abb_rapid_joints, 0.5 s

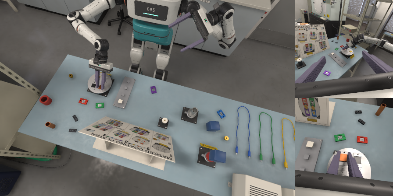R joints 76 43 -74 102 -129 81 61, 610 -208 66, 57 -4 -82, -7 -100 0, 24. L joints 30 63 22 136 -69 75 24, 368 183 340, 53 -77 -35, -70 -64 33, 128. Torso joints 286. Base. Camera 982 147 910, -40 -5 -92, -23 97 4
T_ROB_R: MoveAbsJ [75.9,42.9,-74.0,102.2,-129.4,80.9,61.2], vmax, fine, tool0;
T_ROB_R: g_MoveTo 23.6;
T_ROB_L: MoveAbsJ [29.8,62.9,22.4,135.5,-69.4,75.0,24.1], vmax, fine, tool0;
T_ROB_L: g_MoveTo 128.0;
Set_torso [286.5];
Set_base [0.0,0.0,0.0];

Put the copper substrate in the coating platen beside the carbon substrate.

T_ROB_R: MoveAbsJ [75.1,43.1,-74.6,102.2,-130.1,79.7,61.3], vmax, fine, tool0;
T_ROB_R: g_MoveTo 0.1;
Set_base [0.2,0.0,0.0];
